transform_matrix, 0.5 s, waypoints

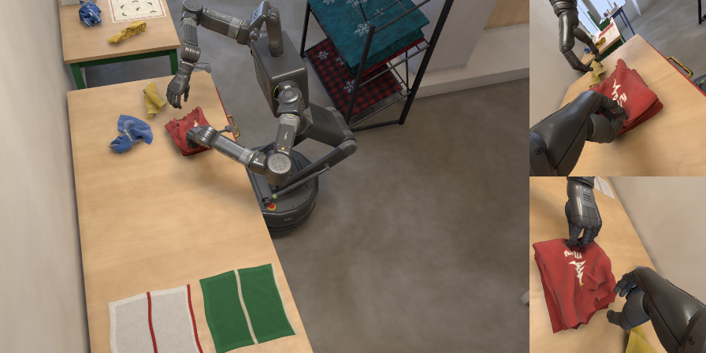R 471 -27 913, 0 -3 -100, 73 69 -2, 35, tips 14 22 125, 21 72 125, 4 72 126, -13 72 122, -28 74 109. L 441 177 844, 2 -11 -99, -17 98 -11, 0, tips 18 -51 120, 29 -56 125, 5 -54 124, -12 -51 121, -27 -53 110. Base. Camera 690 1542 2383, -24 -57 -78, -95 31 6
right matrix: -0.687 0.726 0.003 0.471 0.726 0.687 -0.028 -0.027 -0.023 -0.017 -1.000 0.913; gripper: 0.035; thumb: 0.014 0.022 0.125; index: 0.021 0.072 0.125; middle: 0.004 0.072 0.126; ring: -0.013 0.072 0.122; little: -0.028 0.074 0.109
left matrix: -0.985 -0.169 0.016 0.441 -0.170 0.980 -0.106 0.177 0.003 -0.107 -0.994 0.844; gripper: 0.000; thumb: 0.018 -0.051 0.120; index: 0.029 -0.056 0.125; middle: 0.005 -0.054 0.124; ring: -0.012 -0.051 0.121; little: -0.027 -0.053 0.110
base: 0.000 0.000 0.000

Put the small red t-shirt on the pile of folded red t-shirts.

right matrix: -0.280 0.949 0.144 0.507 0.960 0.278 0.033 0.029 -0.008 0.148 -0.989 0.906; thumb: 0.015 0.022 0.124; middle: 0.004 0.071 0.126; ring: -0.013 0.071 0.122; little: -0.028 0.073 0.109
left matrix: -0.985 -0.169 0.016 0.440 -0.170 0.980 -0.106 0.177 0.002 -0.107 -0.994 0.844; thumb: 0.020 -0.073 0.106; index: 0.019 -0.036 0.116; middle: 0.004 -0.047 0.120
